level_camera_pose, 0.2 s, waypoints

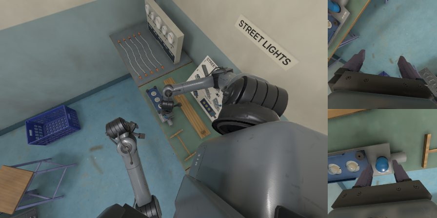R 25 852 269, 1 100 0, 50 0 -86, 56. L -184 669 90, 0 100 0, -42 0 -91, 94. Base. Camera 1725, 0 94 35, 100 0 0
R506713317501600500550500414056 L454667273500600500458500409094 B500500500

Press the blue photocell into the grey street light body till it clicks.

R506690317501600500550499413056
